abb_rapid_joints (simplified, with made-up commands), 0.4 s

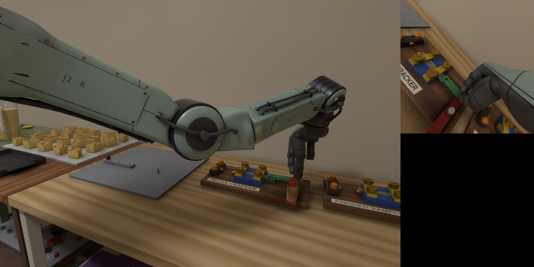R joints 39 56 49 27 -84 -51, 723 -395 78, -6 -1 -100, 97 25 -6, 6, tips 20 42 148, 31 68 150, 8 67 149, -13 51 68. Torso joints 582. Base. Camera -17 -432 362, 87 43 -24, 44 -90 0
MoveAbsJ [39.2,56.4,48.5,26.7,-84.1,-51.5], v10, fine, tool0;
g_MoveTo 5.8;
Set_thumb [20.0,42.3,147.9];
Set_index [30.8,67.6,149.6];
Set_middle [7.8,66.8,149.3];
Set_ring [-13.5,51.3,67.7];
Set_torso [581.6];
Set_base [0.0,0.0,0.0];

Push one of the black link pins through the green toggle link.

MoveAbsJ [39.2,56.3,48.3,26.7,-83.7,-51.6], v10, fine, tool0;
g_MoveTo 0.0;
Set_thumb [20.8,51.7,144.6];
Set_index [29.6,61.7,147.5];
Set_middle [8.1,61.4,147.4];
Set_ring [-13.5,50.5,68.1];
